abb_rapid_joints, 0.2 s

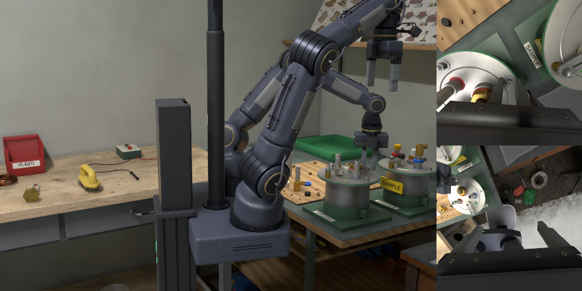R joints -18 17 16 59 -23 114 26, 413 -162 495, 0 0 -100, 0 -100 0, 110. L joints -32 47 -26 78 -1 63 82, 542 97 173, 0 0 -100, 93 -36 0, 21. Torso joints 566. Base. Camera -293 -1360 655, 19 95 -25, 98 -20 -1
T_ROB_R: MoveAbsJ [-17.8,16.9,15.7,59.2,-23.4,114.2,25.5], vmax, fine, tool0;
T_ROB_R: g_MoveTo 110.0;
T_ROB_L: MoveAbsJ [-31.7,46.7,-25.8,78.0,-1.5,62.9,82.5], vmax, fine, tool0;
T_ROB_L: g_MoveTo 21.1;
Set_torso [566.4];
Set_base [0.0,0.0,0.0];

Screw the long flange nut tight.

T_ROB_L: MoveAbsJ [-35.6,48.4,-33.0,78.0,4.8,63.2,108.0], vmax, fine, tool0;
T_ROB_L: g_MoveTo 20.5;
Set_base [0.1,0.0,0.0];
